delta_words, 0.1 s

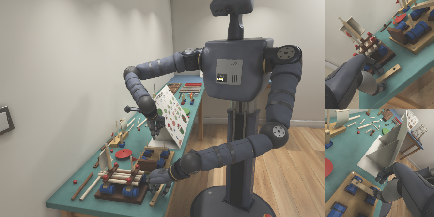R -73 485 991, 3 100 0, 24 0 97, 22, tips 15 28 125, 24 65 125, 7 65 125, -10 40 66, -21 39 60. L -62 597 710, -20 97 9, 89 22 -39, 26, tips 15 -25 125, 23 -66 125, 6 -66 126, -10 -41 61, -21 -39 56. Base. Camera 620, -2 33 94, 100 7 0

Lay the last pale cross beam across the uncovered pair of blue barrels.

R right 0 close 1t500500500i500499500m500499500r500500500l500500500 L left 2 up 23 tipnear 2 cw 1 tipright 4 open 5t500502500i500498500m500498500r499500502l500500502 B500500500
